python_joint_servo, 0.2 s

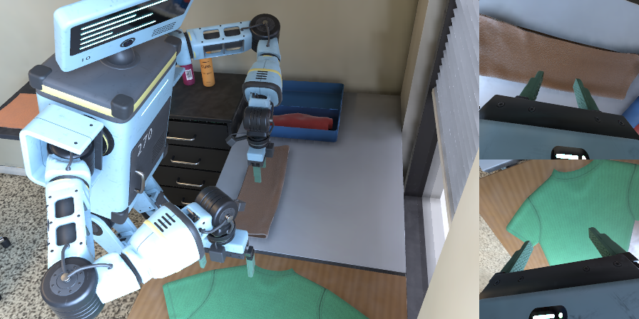R joints 89 63 -76 121 81 -92 -33, 399 -295 162, 0 0 -100, 100 1 0, 110. L joints 111 31 -117 118 81 -67 -91, 373 125 83, -1 1 -100, -2 100 1, 60. Torso joints 473. Base. Camera 670 -860 1038, -26 71 -66, 96 27 -8
right.servo_j([1.545, 1.103, -1.322, 2.120, 1.417, -1.609, -0.581])
right.gripper.move(0.110)
left.servo_j([1.936, 0.547, -2.039, 2.059, 1.417, -1.168, -1.588])
left.gripper.move(0.060)
torso.move(0.473)
base.move(0.000, 0.000, 0.000)

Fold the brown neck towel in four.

right.servo_j([1.544, 1.104, -1.323, 2.119, 1.414, -1.608, -0.581])
left.servo_j([1.936, 0.549, -2.039, 2.060, 1.416, -1.167, -1.589])
